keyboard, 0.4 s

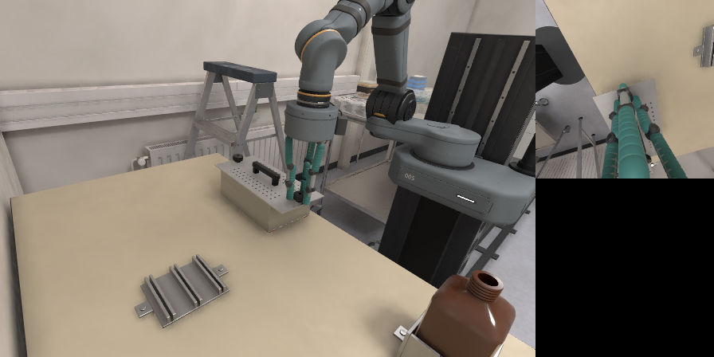R 94 314 559, 0 100 0, -43 0 -90, 29. Base. Camera 409, 3 45 89, 100 -7 0

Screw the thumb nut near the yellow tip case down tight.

> e23 x29
